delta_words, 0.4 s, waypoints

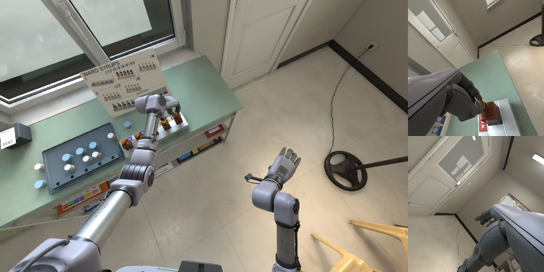R 325 671 142, 42 85 33, 49 -52 70, 96, tips 15 -12 123, 26 105 124, 5 106 125, -16 106 122, -40 102 103. L -160 774 442, 7 100 0, -66 5 -75, 4, tips 15 -36 125, 21 -56 125, 5 -54 125, -12 -43 56, -28 -40 50. Base. Camera 916, 0 93 36, 100 0 0

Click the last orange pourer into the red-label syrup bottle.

R right 0t500500500 L down 6 close 4t501485495i499508497m500508496r500501501l500500500 B500500500
